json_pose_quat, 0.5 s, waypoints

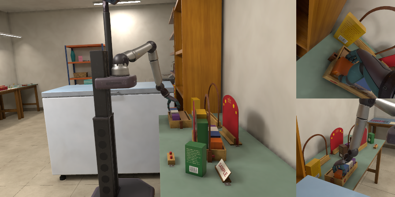R 436 339 87, -1 -2 -100, 100 7 -1, 54, tips 15 12 124, 21 80 125, 4 80 125, -13 80 122, -28 77 109. Base. Camera 386 -1546 523, -9 98 -17, 100 8 -5
{"arm": {"position": [0.436, 0.339, 0.087], "rotation": [0.002, 0.683, 0.731, -0.010], "gripper": 0.054, "thumb": [0.015, 0.012, 0.124], "index": [0.021, 0.080, 0.125], "middle": [0.004, 0.080, 0.125], "ring": [-0.013, 0.080, 0.122], "little": [-0.028, 0.077, 0.109]}, "base": [0.000, 0.000, 0.000]}

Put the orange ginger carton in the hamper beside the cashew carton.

{"arm": {"position": [0.437, 0.339, 0.087], "rotation": [0.001, 0.683, 0.730, -0.008], "gripper": 0.058, "thumb": [0.015, 0.008, 0.124], "index": [0.021, 0.083, 0.125], "middle": [0.004, 0.083, 0.125], "ring": [-0.013, 0.084, 0.122], "little": [-0.028, 0.081, 0.109]}}
